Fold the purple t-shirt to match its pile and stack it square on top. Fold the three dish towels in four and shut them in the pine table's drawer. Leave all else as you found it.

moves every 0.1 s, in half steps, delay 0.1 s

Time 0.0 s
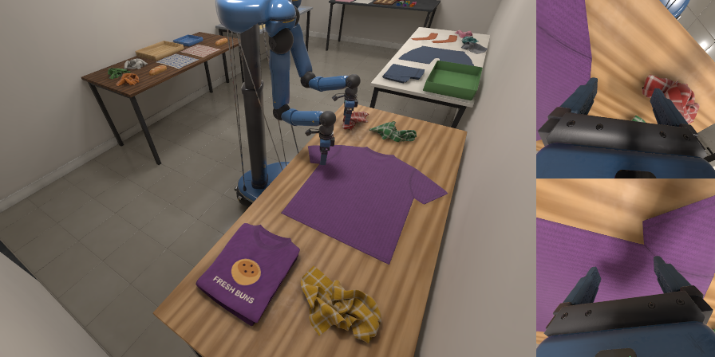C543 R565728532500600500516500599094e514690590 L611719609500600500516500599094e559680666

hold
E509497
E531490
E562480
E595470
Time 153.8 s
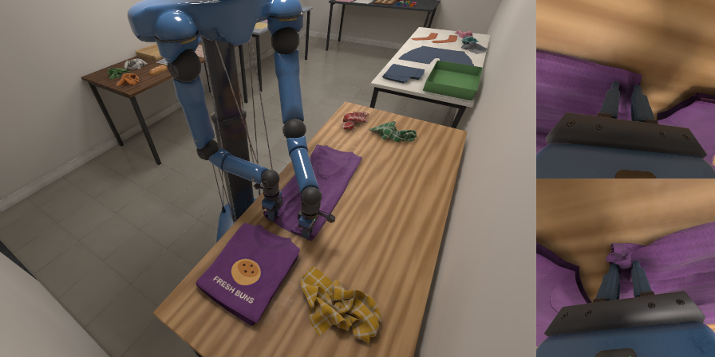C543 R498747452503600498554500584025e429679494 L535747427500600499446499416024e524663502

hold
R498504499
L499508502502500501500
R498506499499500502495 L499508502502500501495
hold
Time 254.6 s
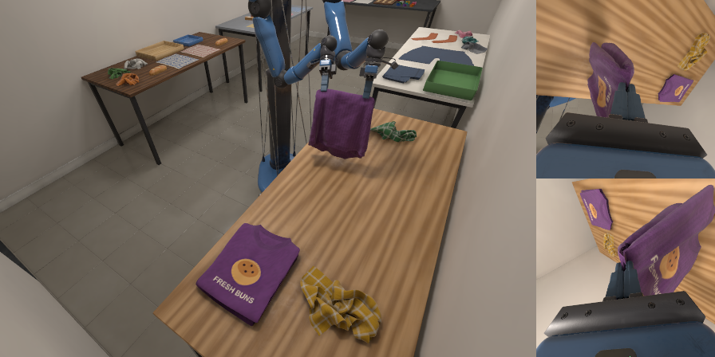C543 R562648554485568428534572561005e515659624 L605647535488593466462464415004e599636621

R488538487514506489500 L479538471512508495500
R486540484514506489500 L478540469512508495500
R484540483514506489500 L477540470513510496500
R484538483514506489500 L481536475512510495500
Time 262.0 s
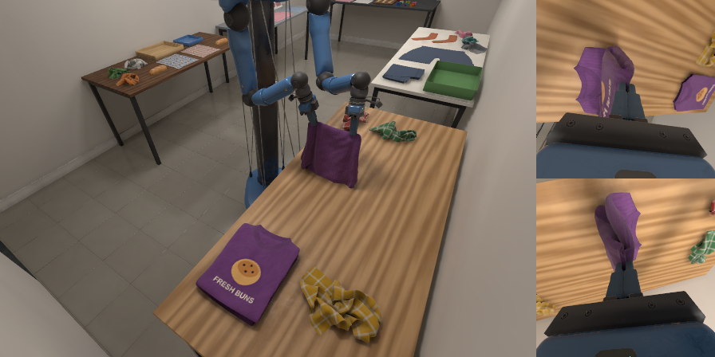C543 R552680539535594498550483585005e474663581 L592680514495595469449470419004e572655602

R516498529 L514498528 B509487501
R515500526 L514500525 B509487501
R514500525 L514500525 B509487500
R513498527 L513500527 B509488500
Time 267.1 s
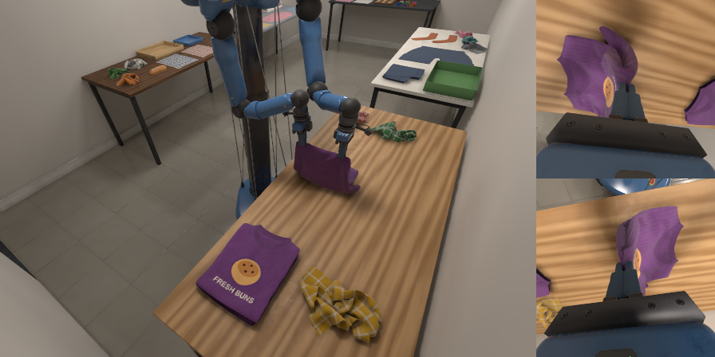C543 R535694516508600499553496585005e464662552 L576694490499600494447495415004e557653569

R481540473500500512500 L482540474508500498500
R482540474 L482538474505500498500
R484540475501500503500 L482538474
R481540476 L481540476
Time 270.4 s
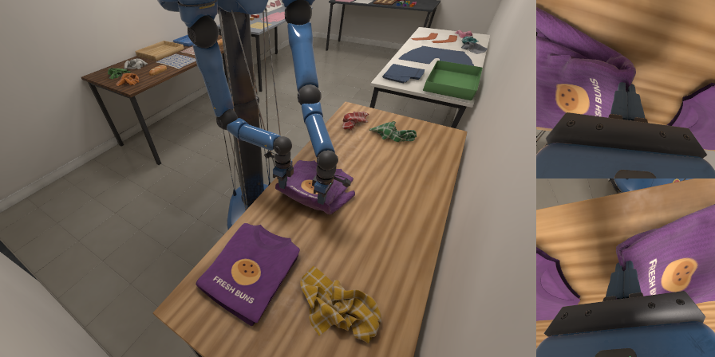C543 R506724470500600501553499585005e443662519 L547724445500600500447500415004e535637517

L505496507500500500500 B522460500
B516470500
B510480500
B504491500
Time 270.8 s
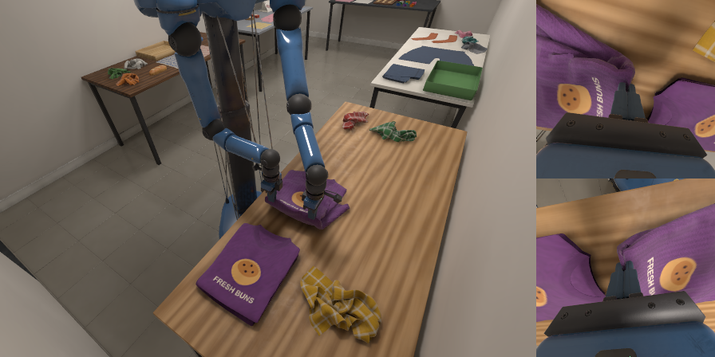C543 R497724455500600501553499585005e436662507 L538724430500600501447500415004e528637505

hold
hold
L502498505
hold
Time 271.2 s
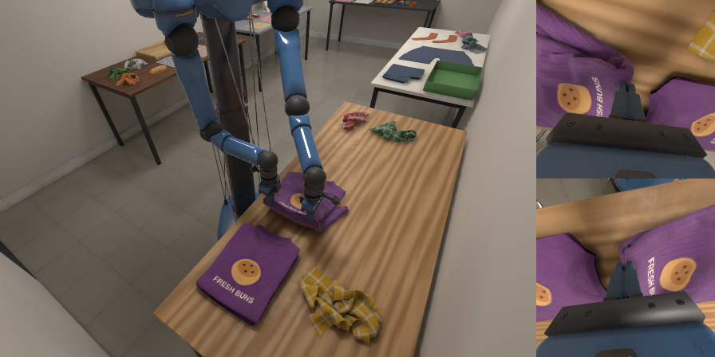C543 R496723454500600500553500585005e434662505 L537724429500600500447500415004e526637503

hold
hold
hold
hold
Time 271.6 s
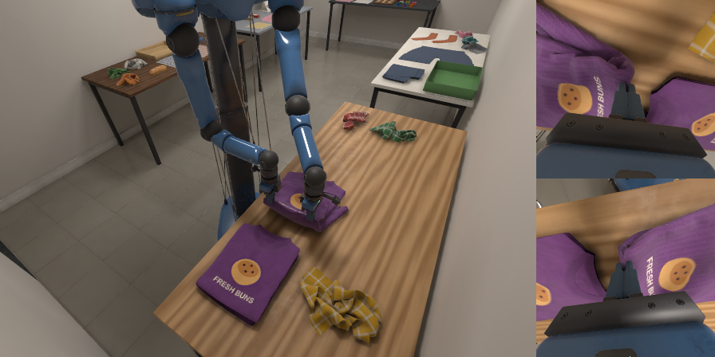C543 R496724454500600500553500585005e434662505 L536724429500600500447500415004e526637503

R503498504
hold
hold
R498500499
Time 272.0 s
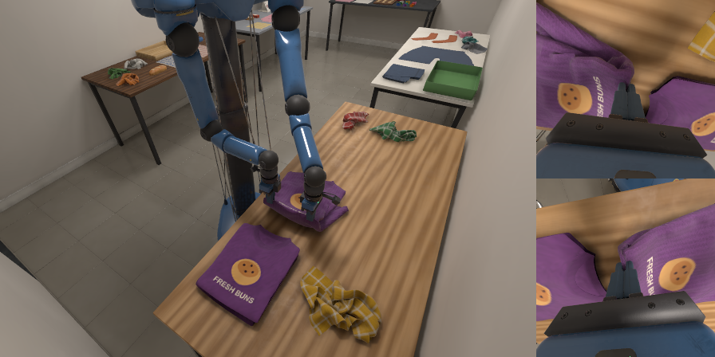C543 R496723454500600500553500585005e434662505 L536724429500600500447500415004e526637503

hold
hold
hold
hold
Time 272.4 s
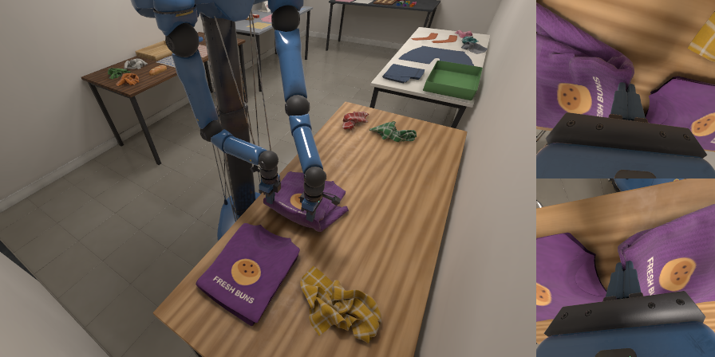C543 R496724454500600500553500585005e434662505 L536724429500600500447500415004e526637503

R500504500 L500504500
R500516500e500516500 L500516500e500516500
R500532500e500534500 L500530500e499538502
R500544500e500542500 L499546502e500542500
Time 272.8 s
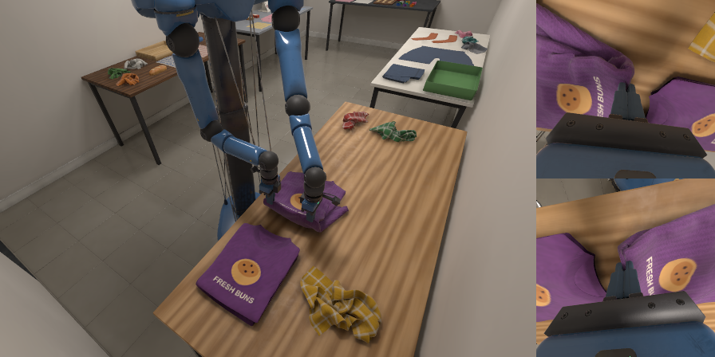C543 R496726454500600500553500585005e434666505 L536726429500600500447500415004e526641503

R500550500e500540500 L501550498e500532491
R500546500e500540500 L500546500e501534494
R500538500e500540500 L500538500e500540500
R500536500e500540500 L500536500e499542502
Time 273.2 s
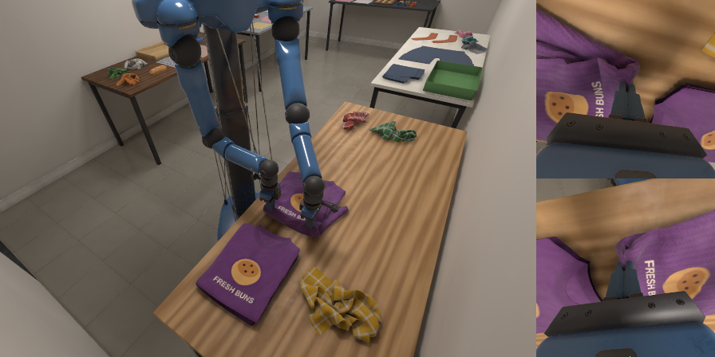C543 R496736454500600500553500585005e434673505 L536736429500600500447500415004e526646502

R499528502e500540500 L499530502e499548506
R500514500e500528500 L499516502e498536508
hold
hold
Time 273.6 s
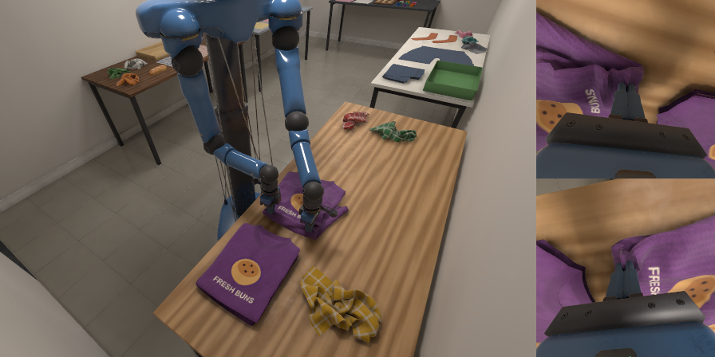C543 R496742454500600500553500585005e434681505 L536742429500600500447500415004e526656503

hold
hold
B500499500
B503494500
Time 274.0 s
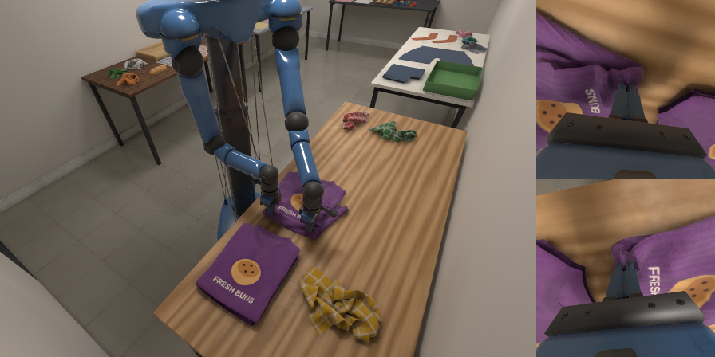C543 R496742454500600500553500585005e434681505 L536742429500600500447500415004e526655503

L500500500 B508484499
B512477499
B511479500
B505490500
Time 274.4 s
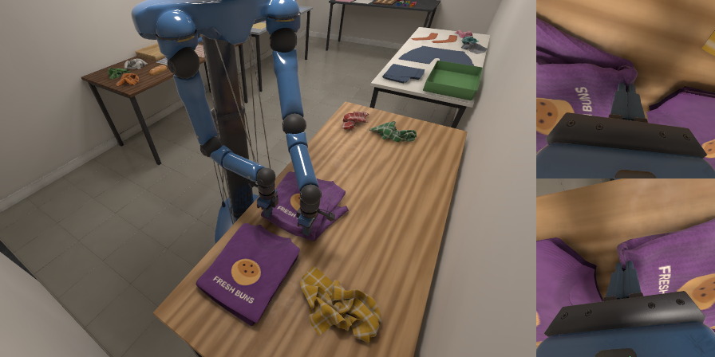C543 R491742448500600500553500585005e430681500 L532742423500600500447500415004e522656498

hold
hold
hold
hold
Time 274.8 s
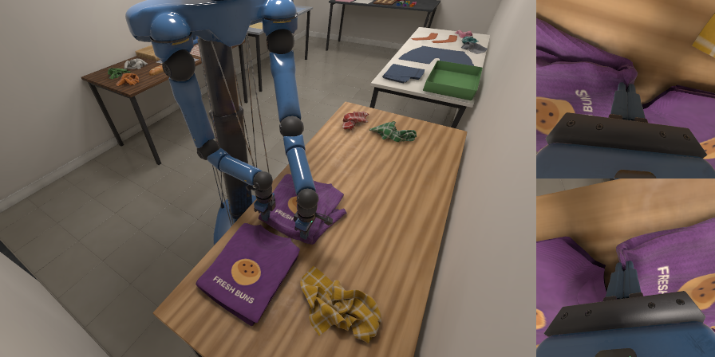C543 R490742446500600500553500585005e429681497 L531742421500600500447500415004e520655495

hold
hold
hold
hold
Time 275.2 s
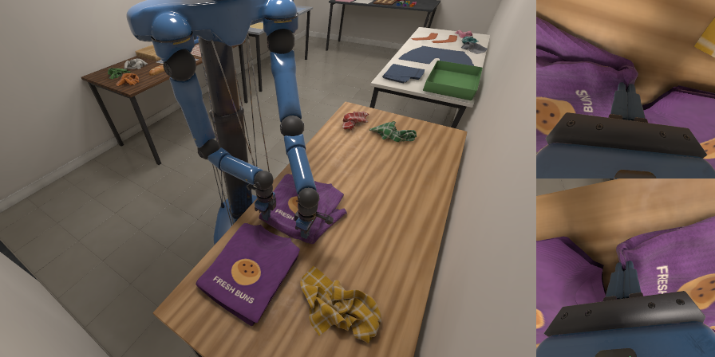C543 R490742446500600500553499585005e429681498 L531742421500600500447500415004e521656495

hold
hold
hold
R497502496504500497510 L497502496504500497510
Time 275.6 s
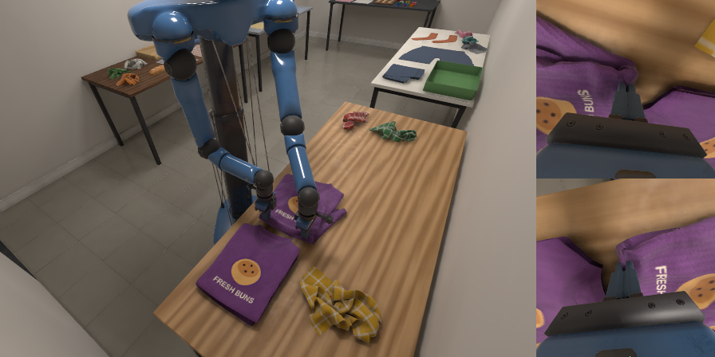C543 R490742447500600500553500585005e429681497 L531742421500600500447500415004e521656495

R497504496505500496521 L496502495505500496522
R497500496 L497498496
R496494498499500502531 L501494498500500500531
R498486499496500503500 L500486500496500503500
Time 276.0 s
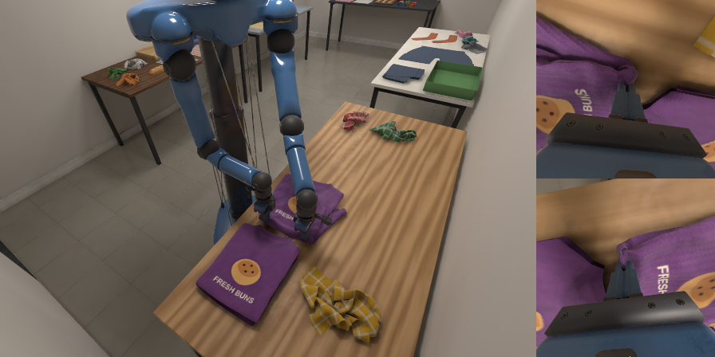C543 R490742446502600502553497585011e429681497 L530742420502600502447503415007e520653493

R500480500496500503519 L500480500496500503524
R500478500 L499478502497500501500
R502478501499500502503 L500478500
R502478501 L501480503
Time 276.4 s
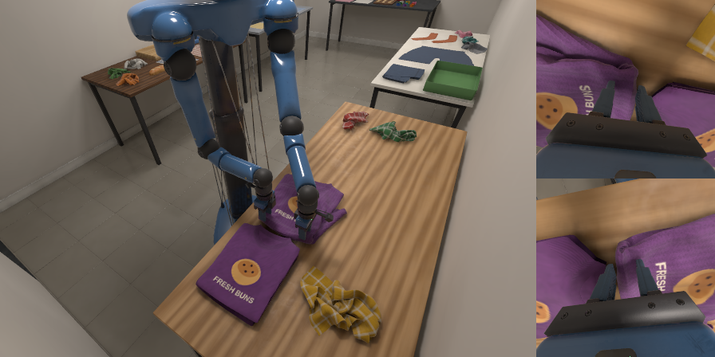C543 R490738446500600500553500585040e429681497 L530738420500600499447500415038e520657496

R501478503 L501478503
R503478504 L503478504
R502480505 L503480504500500500503
R503482506 L503482506
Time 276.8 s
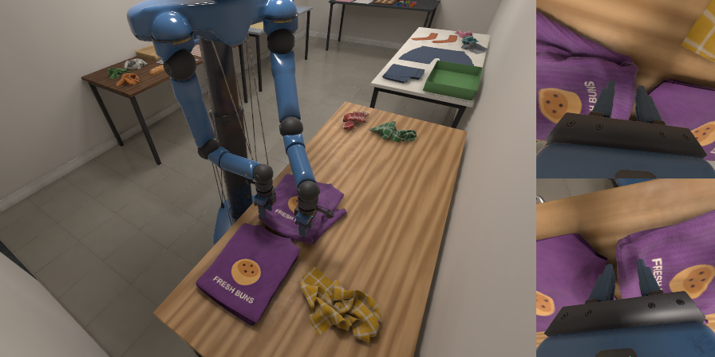C543 R490732446500600500553500585040e429681497 L531733421500600499447500415038e520659499

R505482507 L503482506
R505480507 L505480507
R505480507 L506480510
R506482510 L505482512
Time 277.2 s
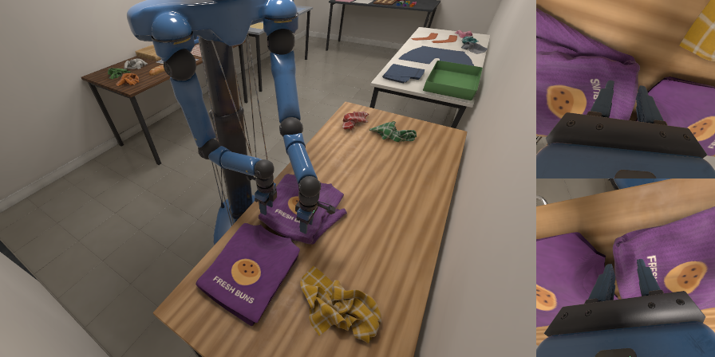C543 R491729448500600500553500585040e429681497 L532729422500600499447500415041e520661501

R508482511 L508482511
R508484514 L509484512
R508484514 L508484514
R506486510 L506486510
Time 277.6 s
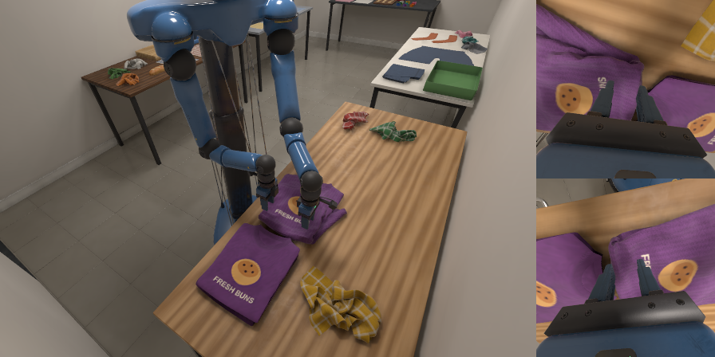C543 R493725450500600500553500585040e430681497 L533725425500600499447500415041e521663504

R503492506 L503492506
R503496504 L503496504
hold
hold
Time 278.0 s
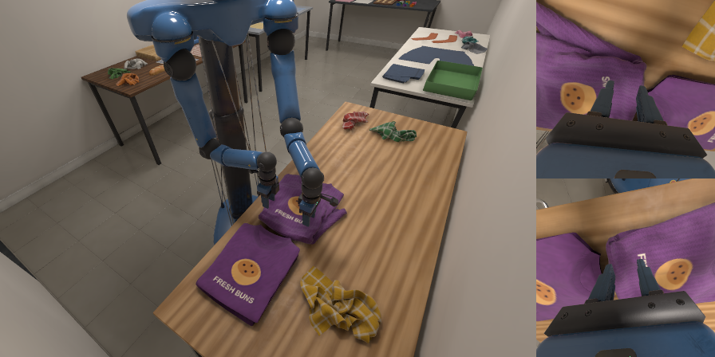C543 R494723452500600500553500585040e430681498 L534723426500600499447500415041e521664506

hold
hold
hold
L498500499
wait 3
B499502500
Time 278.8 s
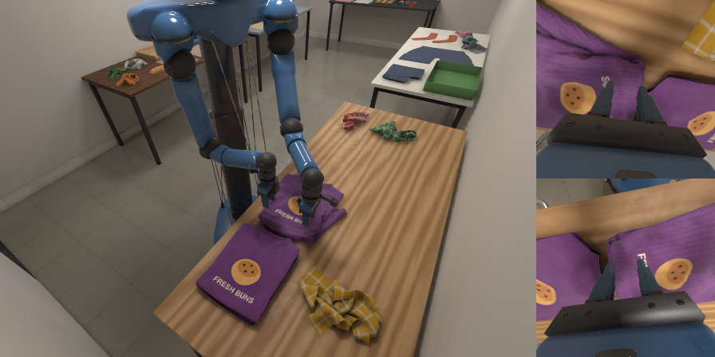C543 R494723452500600500553500585040e430681497 L534723426500600500447500415041e521664505

B496507500
B492516500
B488524500
L503498506499500502500 B484531500
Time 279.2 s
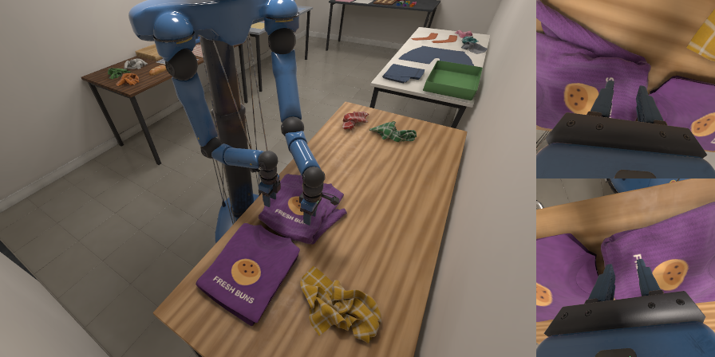C543 R497724457500600500553500585040e434681503 L537724431501600500447500415041e525664511

B481537500
B479541500
B478543500
L500498500 B478543499
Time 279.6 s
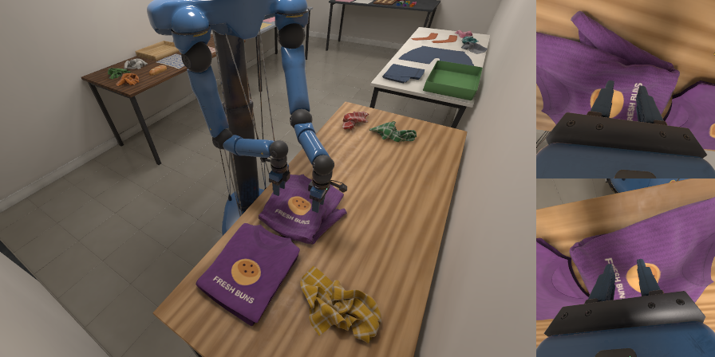C543 R509723474500600500553500585040e446681520 L549723449500600500447500415041e536664528

B478542499
B480539500
B482535500
B485530500
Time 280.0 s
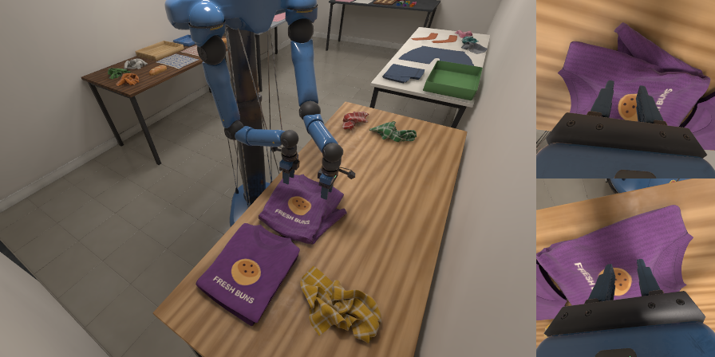C543 R520723491499600500553501585040e457681537 L560723466500600499447499415041e547664544

B488523500
B492515500
B496507500
hold
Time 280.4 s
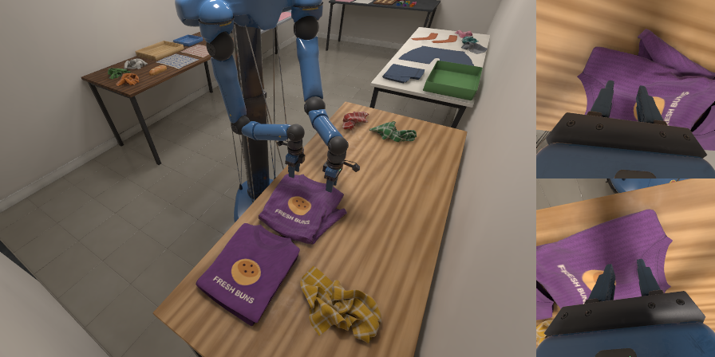C543 R525723498499600500553501585040e461681543 L565723473500600499447499415041e551664551

hold
hold
hold
hold
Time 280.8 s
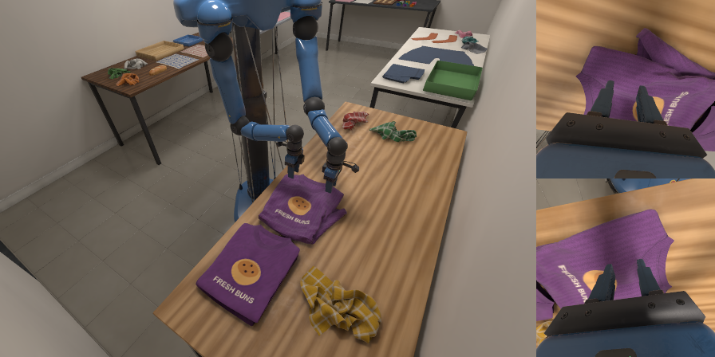C543 R524724497500600500553500585040e461681543 L564723471500600500447500415041e552664551

hold
hold
hold
hold
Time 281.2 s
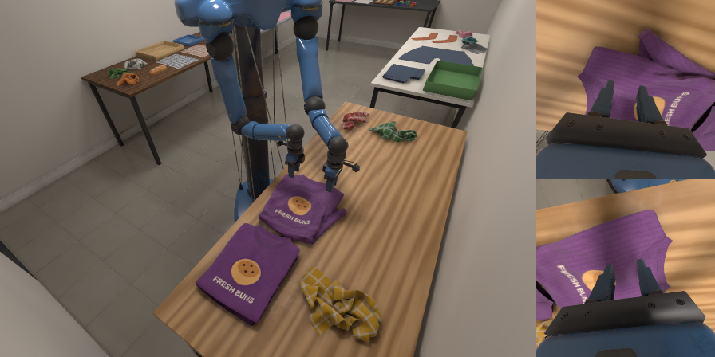C543 R524723498500600500553500585040e461681544 L565723472500600499447499415041e552664551

R499508511500508500500 L507508508500498500500
R499518527500516500497 L513518521500498500497
R498528540500524500500 L521528532500496500500
R499534547500528500500 L525534537500494500495
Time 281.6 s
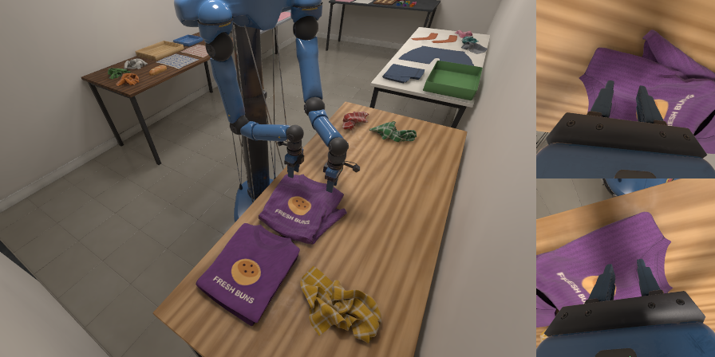C543 R524726501499600500560500580039e460681545 L567726475500600500448500415041e552665553

R497538551501530498500 L526538540500494500500
R496536548501530498500 L525536537500494500500
R498528537500524500500 L521528528
R498520524500516500500 L514520519501498498500
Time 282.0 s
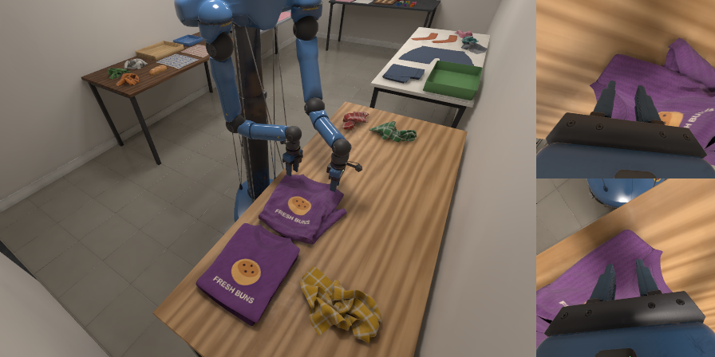C543 R524735513500600500578500563037e453682550 L573735484500600500452500412036e554670561

R499510513501510498500 L508510511
hold
R500498500500500500500
hold
hold
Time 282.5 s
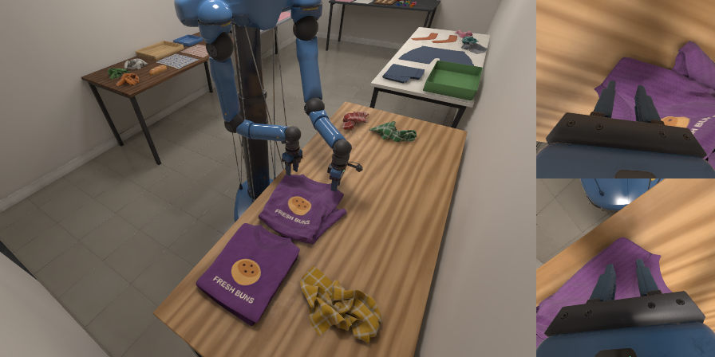C543 R524736514500600500580500560037e452682551 L574736485500600500452500412036e554671562

hold
hold
L502498501
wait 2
L500500500
hold
R502502501500496500500 L500502500500502500500
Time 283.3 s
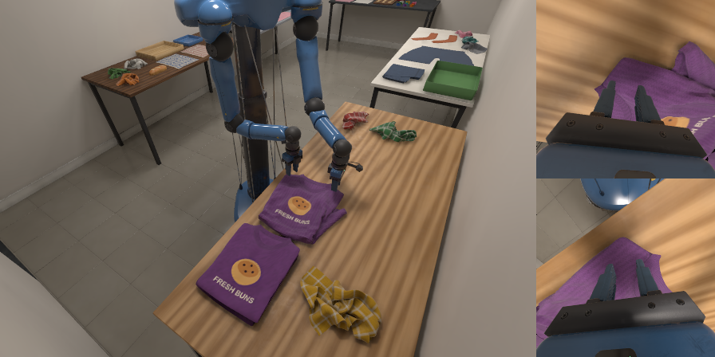C543 R524736514500600500580500560037e452682551 L574736485500600500452500412036e554671562

R501506503500488500500 L501506503500506500500
R503510504500480500500 L500510504500510500500
R504512505500474500500 L501514507500514500500
R506514506500470500500 L501514507500518500500
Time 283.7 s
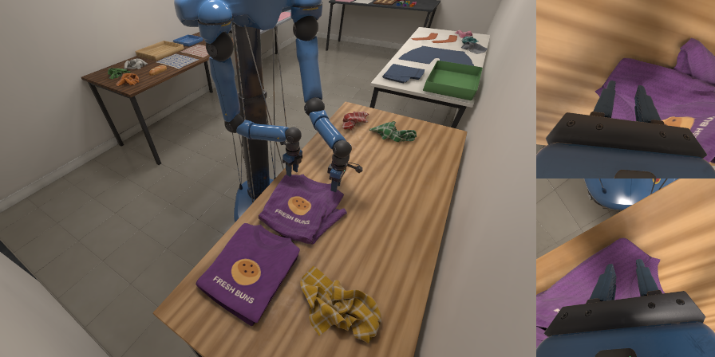C543 R524738515500600500571500570037e453682551 L574738486500600500446500416036e554671563

R503516506500468500500 L502516505500518500500
R504516505500468500500 L502516505499518502500
R504516505500468500500 L501514507499518502500
R506514506500468500500 L501516507500516500500
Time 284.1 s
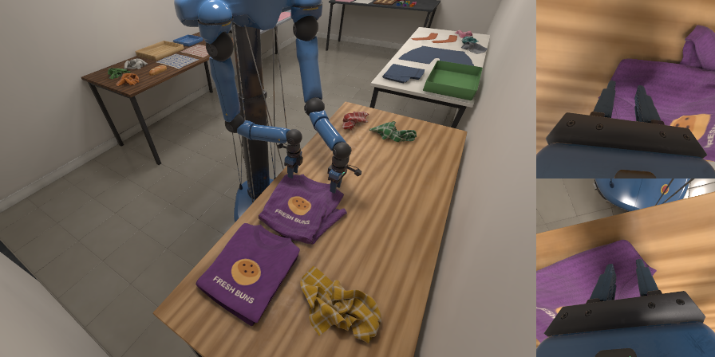C543 R525742516500600500554500584037e453682551 L575741487500600500436500423036e554671564

R505516507500470500500 L501516507500516500500
R503514506500474500500 L502514505500516500500
R503510504500480500500 L501510503500512500500
R502504501500488500500 L499504502500506500500
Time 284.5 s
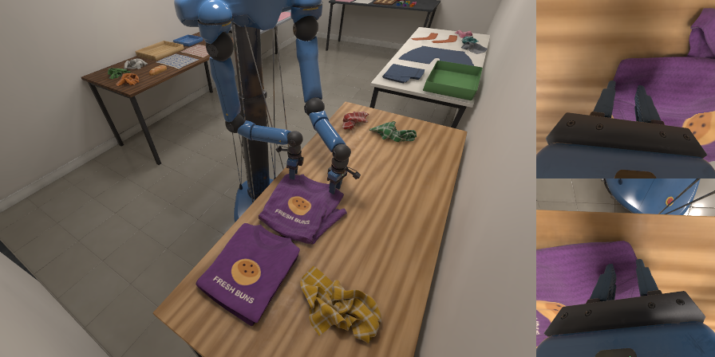C543 R526745517500600500535500594037e454682550 L575745488500600500427500432036e554672564

L499502502
hold
hold
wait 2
R500502500 L500500500
